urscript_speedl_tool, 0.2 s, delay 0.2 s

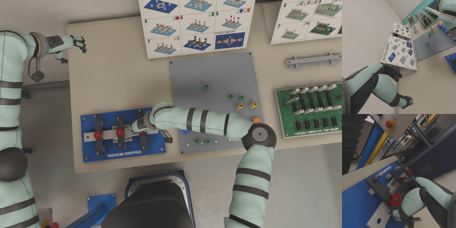R -114 981 109, 2 100 1, -99 2 -13, 31, tips 13 17 105, 20 61 105, 5 61 105. L -300 746 311, 0 100 0, -79 0 -62, 50, tips 13 -8 105, 20 -71 106, 5 -71 106. Base. Camera 1042, 0 99 17, 100 0 0

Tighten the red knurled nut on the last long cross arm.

speedl(in_tool([0.001, -0.001, 0.001, 0.00, -0.01, -2.11]), a=5) # right
rq_move(156) # right
set_thumb([0.000, 0.000, 0.000]) # right
set_index([0.000, 0.000, 0.000]) # right
set_middle([0.000, 0.000, 0.000]) # right
speedl(in_tool([0.000, 0.000, 0.000, 0.00, 0.00, 0.00]), a=5) # left
rq_move(97) # left
set_thumb([0.000, 0.000, 0.000]) # left
set_index([0.000, 0.000, 0.000]) # left
set_middle([0.000, 0.000, 0.000]) # left
set_base([0.000, 0.000, 0.00])
